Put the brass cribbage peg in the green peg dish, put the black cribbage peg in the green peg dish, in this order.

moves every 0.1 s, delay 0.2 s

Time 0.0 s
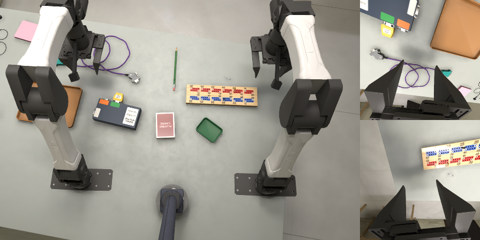C573 R575715350499600497400499503075 L426717354500600499400500502075

hold
R493503499501500500500
R482507498503500501460
R471512496505501501460
R463514495507501501460
R459518495508501501479
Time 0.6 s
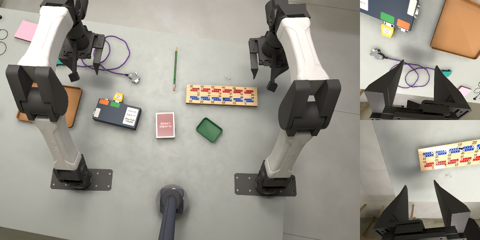C573 R569718350499600500400499503043 L427717354500600499400500502075

R461521495507502501500
R470522495506502501500
R482518496504501501500
R491512497503500500500
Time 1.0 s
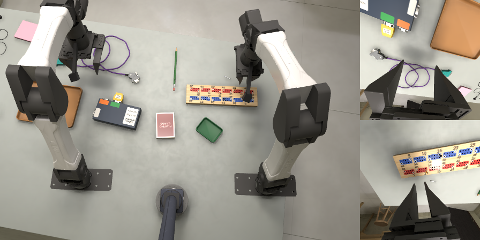C573 R553727348497600509400496505022 L426717354500600499400500502075

hold
R500500500
hold
R499498500501500500500
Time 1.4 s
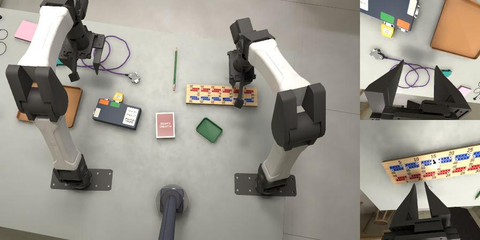C573 R552729347497599511400496505022 L426717354500600499400500502075

R499503500
R500510500
R501514500
R499514500
R499512500
R501510499
